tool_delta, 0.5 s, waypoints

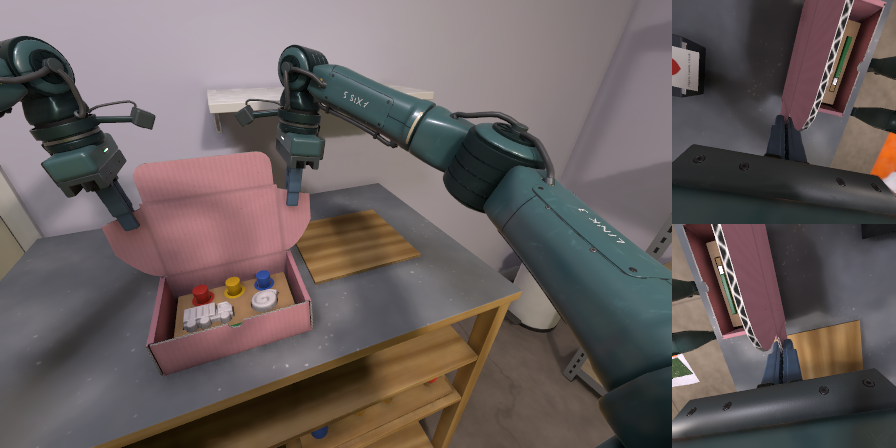R -81 231 478, -16 98 -6, -37 0 93, 2. L -320 225 386, 16 99 6, 36 0 -93, 2. Base. Head -21 31. Camera 415, 0 51 86, 100 0 0

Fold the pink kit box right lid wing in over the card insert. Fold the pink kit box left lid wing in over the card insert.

R501492500494500534498 L501507500506500467498 B500500500 E500500
